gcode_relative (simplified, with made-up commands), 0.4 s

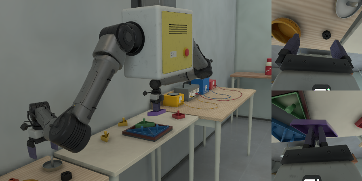R 333 -495 883, 0 0 -100, 8 -100 0, 15. L 346 383 905, 0 0 -100, 0 -100 0, 94. Base. Camera -602 995 1357, 59 -79 -19, -81 -59 -4

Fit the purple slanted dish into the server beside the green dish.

T1 G91 G1 X20.0 Y65.1 Z-0.1 A0.3 B-0.3 C3.1 S8.4
